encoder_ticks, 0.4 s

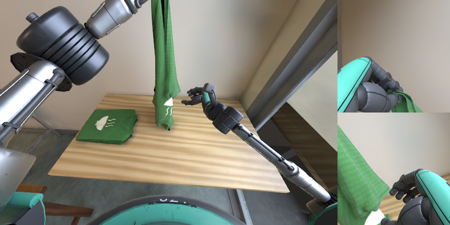R joints 19 41 -38 131 0 -57 110, 485 -58 1148, 50 70 -52, 85 -50 15, 44, tips 15 18 124, 21 76 125, 4 77 125, -12 77 122, -27 79 109. L joints 101 -1 -63 67 -15 -102 59, 608 54 1542, 68 53 -51, -40 -31 -86, 0, tips 14 -40 125, 22 -50 126, 5 -50 126, -12 -47 121, -28 -49 109. Torso joints 405. Base. Head 3 46. Camera 85 4 1465, 69 4 -72, 5 -100 0
2268,2519,1616,3538,2046,1399,3299,44,15,18,124,21,76,125,4,77,125,-12,77,122,-27,79,109,3196,2041,1326,2810,1879,882,2723,0,14,-40,125,22,-50,126,5,-50,126,-12,-47,121,-28,-49,109,405,0,0,2048,2081,2568

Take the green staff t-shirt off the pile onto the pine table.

2220,2417,1613,3497,1896,1401,3411,43,15,18,124,21,76,125,4,77,125,-12,76,122,-27,79,109,3195,2042,1325,2811,1878,882,2723,0,22,-82,99,17,-25,112,5,-36,118,-12,-47,121,-28,-49,109,406,0,0,2048,2081,2568
